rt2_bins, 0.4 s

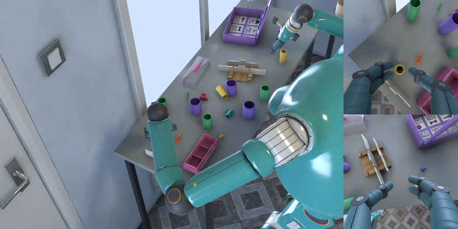R 428 -385 115, 43 4 -90, 9 -100 0, 31, tips 0 -24 145, 12 24 146, -12 24 147. L 506 251 98, 31 -25 -92, -61 -79 1, 31, tips 0 25 145, 12 -23 147, -12 -23 147. Base. Camera -320 935 1396, 49 -45 -75, -74 -67 -9

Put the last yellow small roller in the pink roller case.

0 118 89 116 128 129 116 192 128 128 128 128 128 128 128 128 128 128 128 128 128 128 128 192 128 128 128 128 128 128 128 128 128 128 128 128
